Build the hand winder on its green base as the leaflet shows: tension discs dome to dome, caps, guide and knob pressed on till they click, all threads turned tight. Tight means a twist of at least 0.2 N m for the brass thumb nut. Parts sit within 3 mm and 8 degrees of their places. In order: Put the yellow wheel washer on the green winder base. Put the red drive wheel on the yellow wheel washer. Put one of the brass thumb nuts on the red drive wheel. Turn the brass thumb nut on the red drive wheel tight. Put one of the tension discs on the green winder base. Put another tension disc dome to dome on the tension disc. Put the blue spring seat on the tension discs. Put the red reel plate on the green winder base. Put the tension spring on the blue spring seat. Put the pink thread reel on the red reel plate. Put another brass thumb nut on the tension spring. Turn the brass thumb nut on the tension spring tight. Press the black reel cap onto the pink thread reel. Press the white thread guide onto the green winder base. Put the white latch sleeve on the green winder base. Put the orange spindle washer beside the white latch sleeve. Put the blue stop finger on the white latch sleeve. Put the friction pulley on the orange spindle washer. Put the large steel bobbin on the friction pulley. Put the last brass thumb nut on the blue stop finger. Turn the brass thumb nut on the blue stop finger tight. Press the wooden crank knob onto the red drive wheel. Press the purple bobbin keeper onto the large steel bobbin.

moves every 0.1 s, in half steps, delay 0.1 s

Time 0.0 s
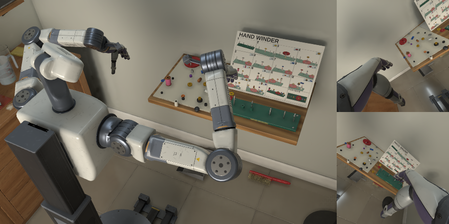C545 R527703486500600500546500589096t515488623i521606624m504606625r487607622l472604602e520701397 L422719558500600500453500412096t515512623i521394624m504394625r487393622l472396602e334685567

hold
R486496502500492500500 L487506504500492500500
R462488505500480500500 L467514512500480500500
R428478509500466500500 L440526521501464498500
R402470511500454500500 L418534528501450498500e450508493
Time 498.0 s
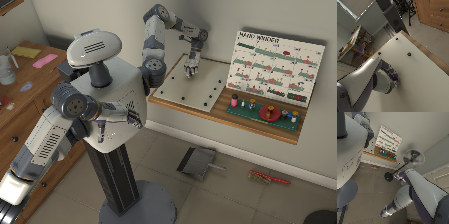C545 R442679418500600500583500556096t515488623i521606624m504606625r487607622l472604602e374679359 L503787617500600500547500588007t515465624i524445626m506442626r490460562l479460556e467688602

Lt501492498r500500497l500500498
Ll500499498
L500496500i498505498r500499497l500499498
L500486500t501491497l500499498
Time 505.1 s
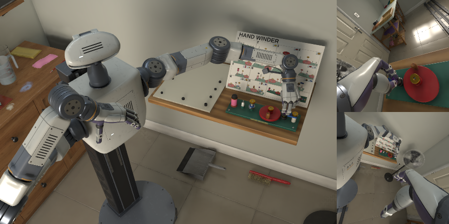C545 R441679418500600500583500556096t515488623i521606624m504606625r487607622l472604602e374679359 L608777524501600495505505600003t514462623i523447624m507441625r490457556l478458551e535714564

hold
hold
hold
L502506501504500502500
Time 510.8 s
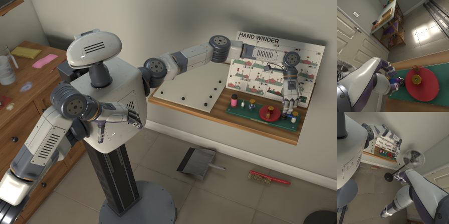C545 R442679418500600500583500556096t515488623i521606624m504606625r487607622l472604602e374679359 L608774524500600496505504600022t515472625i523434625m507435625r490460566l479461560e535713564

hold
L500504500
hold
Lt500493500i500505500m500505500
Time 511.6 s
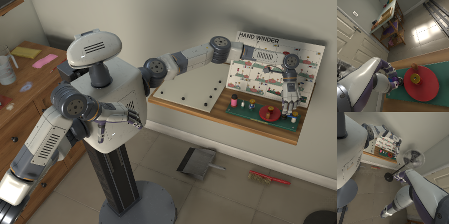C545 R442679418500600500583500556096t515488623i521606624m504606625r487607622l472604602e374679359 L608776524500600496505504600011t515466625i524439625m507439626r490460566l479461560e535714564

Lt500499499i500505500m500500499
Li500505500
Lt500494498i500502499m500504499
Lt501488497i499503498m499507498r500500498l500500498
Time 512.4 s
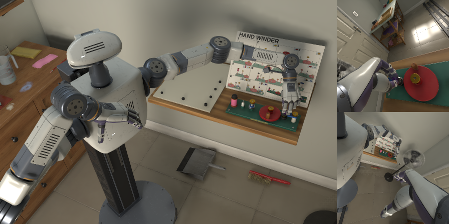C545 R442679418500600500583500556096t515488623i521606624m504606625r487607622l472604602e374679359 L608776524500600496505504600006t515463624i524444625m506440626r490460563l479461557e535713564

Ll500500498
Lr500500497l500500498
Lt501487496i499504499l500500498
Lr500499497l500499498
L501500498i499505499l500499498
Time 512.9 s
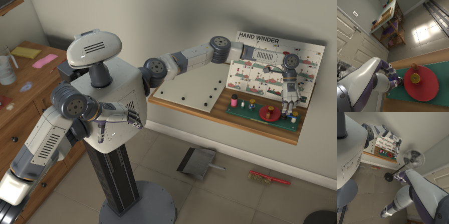C545 R442679418500600500583500556096t515488623i521606624m504606625r487607622l472604602e374679359 L608776524500600496505504600006t515463625i524444625m506440626r491460559l479461554e535713564

Lm500508497l500499498
Lt501486495r499499498
L501500498l500499499
Lt501485495r499499499
Li498505498m499508496r500498499
Lt501484495
L501498498i499506498
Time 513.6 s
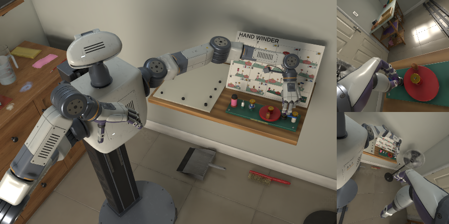C545 R442679418500600500583500556096t515488623i521606624m504606625r487607622l472604602e374679359 L608776524500600496505504600005t515463625i524444625m506440626r490458556l478459551e535714564

hold
L501496498
hold
hold
L501496498
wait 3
L501494498
L498494499
hold
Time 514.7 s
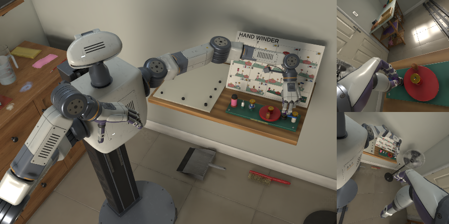C545 R442679418500600500583500556096t515488623i521606624m504606625r487607622l472604602e374679359 L608776524500600497505503600005t515463625i524445625m506441625r490457556l478459551e535713564

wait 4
Lt500492497i499502499m500504498
L500498500t500501500i500499500m500501500
Lt500502500i500498500m500498500
Lt500504500i500496500m500496500
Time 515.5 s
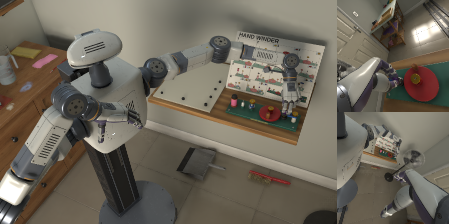C545 R442679418500600500583500556096t515488623i521606624m504606625r487607622l472604602e374679359 L608776524500600496505504600007t515465625i524444625m506440626r490457556l478459551e535713564

L500500500t500509499i500491500m500491499r500501502l500501502
Lt500508499m500494500r500504503l501503503
Lt500504499m500498500r500501505l500502505
Lr500501503l500501503
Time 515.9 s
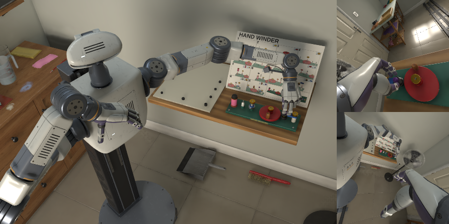C545 R442679418500600500583500556096t515488623i521606624m504606625r487607622l472604602e374679359 L608775524500600496505504600023t515473624i524436625m506433625r490459558l479461553e535713564

Lt500499500r500499505l500500502
L499502502m501501500l501500502
hold
Lr500500502
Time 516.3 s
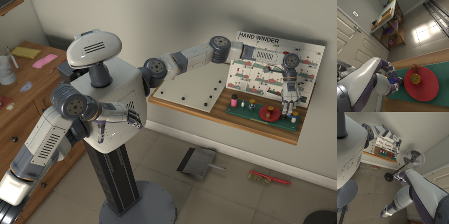C545 R442679418500600500583500556096t515488623i521606624m504606625r487607622l472604602e374679359 L608776524500600496505504600022t515472624i524435625m506434625r490459564l479461557e535713564

Ll500500502
hold
Lr500501501
L498490499t500501500i500499500m500499500
L496470498
L483448494t500503500i500496500m500497500
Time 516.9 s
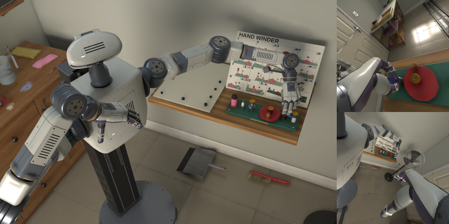C545 R442679418500600500583500556096t515488623i521606624m504606625r487607622l472604602e374679359 L608775524500600496505504600022t515472624i524435625m507434625r490460566l479461559e535713564

L464432486t500503500
L446428479t500505500i500495500m500495500
L431434472
L423440470t500504500i500496500m500496500
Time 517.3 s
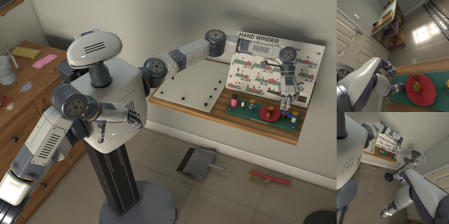C545 R442679418500600500583500556096t515488623i521606624m504606625r487607622l472604602e374679359 L602764522500600497505503600030t515476624i524431625m507431625r490460566l479461559e530708572

L423446470
L435454474t500503500i500497500m500497500
L448464478
L468478488
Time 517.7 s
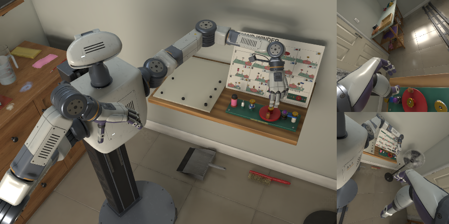C545 R442679418500600500583500556096t515488623i521606624m504606625r487607622l472604602e374679359 L587753516500600497505503600038t515479624i524426625m507427625r490460566l479461559e521700581

L487490495
L498498499
hold
hold
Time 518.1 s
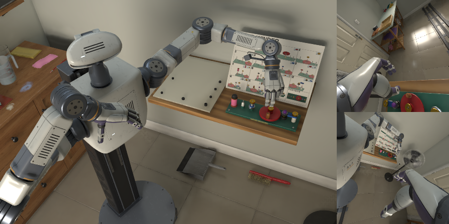C545 R442679418500600500583500556096t515488623i521606624m504606625r487607622l472604602e374679359 L583750515500600496505504600040t515481624i524425625m507425625r490460566l479461559e519699583

hold
hold
hold
hold
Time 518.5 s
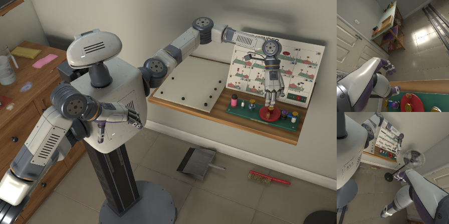C545 R442679418500600500583500556096t515488623i521606624m504606625r487607622l472604602e374679359 L583750515500600496505504600040t515481624i524425625m507425625r490460566l479461559e519699583

hold
hold
hold
hold
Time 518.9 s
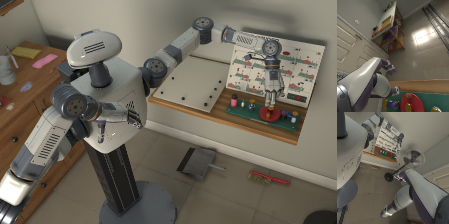C545 R442679418500600500583500556096t515488623i521606624m504606625r487607622l472604602e374679359 L583750515500600496505504600040t515481624i524425625m507425625r490460566l479461559e519699583

done
